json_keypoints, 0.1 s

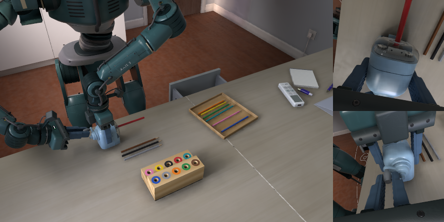R 372 -145 69, -14 89 -43, 99 15 -1, 13. L 387 -83 49, 1 0 -100, 99 16 1, 61. Base. Camera 1124 -171 762, -70 31 -65, 40 92 0
{"right": {"points": [389.6, -252.3, 120.5, 355.7, -147.8, 69.4, 388.7, -142.6, 69.0]}, "left": {"points": [385.9, -83.1, 168.7, 426.8, -76.0, 49.0, 347.1, -89.2, 48.3]}, "base": [0.0, 0.0, 0.000]}

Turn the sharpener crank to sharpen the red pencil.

{"right": {"points": [414.2, -248.7, 140.6, 380.0, -144.0, 90.3, 411.5, -138.8, 89.9]}, "left": {"points": [386.4, -82.0, 164.7, 419.3, -75.6, 45.1, 356.6, -86.4, 44.2]}, "base": [-0.2, 0.0, 0.000]}
